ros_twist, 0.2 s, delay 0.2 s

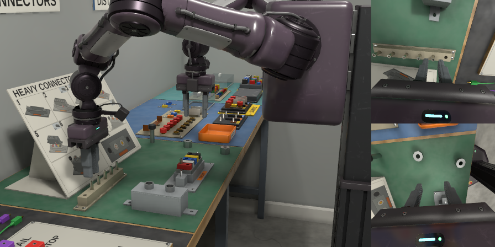R 372 -190 133, 0 0 -100, -100 0 0, 47. L 519 217 78, 0 0 -100, 1 100 0, 21. Base. Camera 11 1108 464, 28 -92 -26, -96 -29 0

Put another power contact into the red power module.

right_twist: {linear: {x: 0.000, y: 0.000, z: 0.000}, angular: {x: 0.00, y: 0.00, z: 0.00}}
right_gripper: {position: 0.047}
left_twist: {linear: {x: 0.001, y: 0.000, z: -0.064}, angular: {x: 0.00, y: 0.00, z: 0.00}}
left_gripper: {position: 0.021}
cmd_vel: {linear: {x: 0.000, y: 0.000}, angular: {z: 0.00}}
